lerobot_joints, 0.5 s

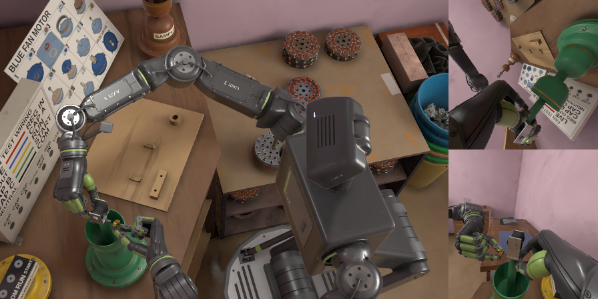R joints 116 31 -120 59 1 63 133, 571 -81 309, -25 57 -79, 52 76 38, 3, tips 16 34 124, 16 58 126, 7 45 62, -11 43 56, -22 42 51. L joints 82 39 -69 108 99 -32 -115, 520 -37 293, 79 -61 -5, 58 73 36, 0, tips 15 -39 124, 16 -54 126, 6 -45 64, -10 -42 57, -22 -41 52. Torso joints 322. Base. Camera 436 454 1433, -15 -48 -86, -97 26 3
{"right_j1.pos": 116.3, "right_j2.pos": 31.1, "right_j3.pos": -120.1, "right_j4.pos": 59.4, "right_j5.pos": 1.2, "right_j6.pos": 62.6, "right_j7.pos": 133.1, "right_grip.pos": 3, "right_thumb_x.pos": 15.5, "right_thumb_y.pos": 33.8, "right_thumb_z.pos": 124.4, "right_index_x.pos": 16.2, "right_index_y.pos": 57.7, "right_index_z.pos": 125.6, "right_middle_x.pos": 6.6, "right_middle_y.pos": 45.2, "right_middle_z.pos": 62.4, "right_ring_x.pos": -10.6, "right_ring_y.pos": 43.1, "right_ring_z.pos": 56.1, "right_little_x.pos": -22.1, "right_little_y.pos": 41.8, "right_little_z.pos": 50.6, "left_j1.pos": 82.1, "left_j2.pos": 39.2, "left_j3.pos": -69.1, "left_j4.pos": 108.2, "left_j5.pos": 98.6, "left_j6.pos": -32.2, "left_j7.pos": -115.3, "left_grip.pos": 0, "left_thumb_x.pos": 15.4, "left_thumb_y.pos": -39.0, "left_thumb_z.pos": 124.1, "left_index_x.pos": 16.3, "left_index_y.pos": -53.6, "left_index_z.pos": 126.0, "left_middle_x.pos": 6.2, "left_middle_y.pos": -44.8, "left_middle_z.pos": 64.5, "left_ring_x.pos": -9.9, "left_ring_y.pos": -42.1, "left_ring_z.pos": 56.9, "left_little_x.pos": -21.7, "left_little_y.pos": -41.1, "left_little_z.pos": 51.8, "t1.pos": 321.7, "forward.pos": 0.0, "left.pos": 0.0, "turn_left.pos": 0.0}

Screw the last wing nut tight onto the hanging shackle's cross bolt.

{"right_j1.pos": 116.3, "right_j2.pos": 31.2, "right_j3.pos": -120.0, "right_j4.pos": 59.5, "right_j5.pos": 1.2, "right_j6.pos": 62.6, "right_j7.pos": 133.1, "right_grip.pos": 0, "right_thumb_x.pos": 16.2, "right_thumb_y.pos": 45.9, "right_thumb_z.pos": 120.6, "right_index_x.pos": 17.9, "right_index_y.pos": 46.4, "right_index_z.pos": 121.8, "right_middle_x.pos": 6.5, "right_middle_y.pos": 45.3, "right_middle_z.pos": 62.4, "right_ring_x.pos": -10.8, "right_ring_y.pos": 43.4, "right_ring_z.pos": 56.0, "right_little_x.pos": -21.7, "right_little_y.pos": 41.8, "right_little_z.pos": 50.6, "left_j1.pos": 82.8, "left_j2.pos": 38.7, "left_j3.pos": -70.5, "left_j4.pos": 108.7, "left_j5.pos": 94.4, "left_j6.pos": -30.5, "left_j7.pos": -111.2, "left_grip.pos": 0, "left_thumb_x.pos": 16.8, "left_thumb_y.pos": -46.0, "left_thumb_z.pos": 122.1, "left_index_x.pos": 17.4, "left_index_y.pos": -46.8, "left_index_z.pos": 123.4, "left_middle_x.pos": 6.2, "left_middle_y.pos": -44.8, "left_middle_z.pos": 64.4, "left_ring_x.pos": -10.0, "left_ring_y.pos": -42.2, "left_ring_z.pos": 56.7, "left_little_x.pos": -21.0, "left_little_y.pos": -40.3, "left_little_z.pos": 52.3, "t1.pos": 321.7, "forward.pos": 0.0, "left.pos": 0.0, "turn_left.pos": 0.0}
